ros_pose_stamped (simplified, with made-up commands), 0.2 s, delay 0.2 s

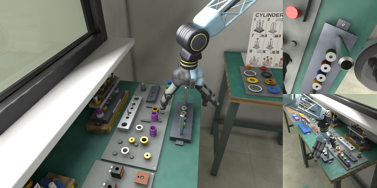R 730 -86 56, 2 1 -100, -88 -48 -2, 151, tips 0 -89 176, 30 125 157, 0 86 179, -30 122 159. Camera 611 511 561, 37 -71 -60, -90 -42 -7
pose: {position: {x: 0.7302, y: -0.0856, z: 0.0559}, orientation: {x: -0.861, y: 0.509, z: -0.005, w: 0.008}}
gripper: {position: 0.1511}
thumb: {thumb_x: 0.0000, thumb_y: -0.0886, thumb_z: 0.1764}
index: {index_x: 0.0303, index_y: 0.1249, index_z: 0.1568}
middle: {middle_x: 0.0000, middle_y: 0.0859, middle_z: 0.1785}
ring: {ring_x: -0.0303, ring_y: 0.1222, ring_z: 0.1593}

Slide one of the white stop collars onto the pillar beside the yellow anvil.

pose: {position: {x: 0.7437, y: -0.0679, z: 0.0790}, orientation: {x: -0.799, y: 0.601, z: -0.002, w: 0.003}}
gripper: {position: 0.1215}
thumb: {thumb_x: 0.0000, thumb_y: -0.0742, thumb_z: 0.1765}
index: {index_x: 0.0303, index_y: 0.1249, index_z: 0.1570}
middle: {middle_x: 0.0000, middle_y: 0.0686, middle_z: 0.1784}
ring: {ring_x: -0.0303, ring_y: 0.1250, ring_z: 0.1569}
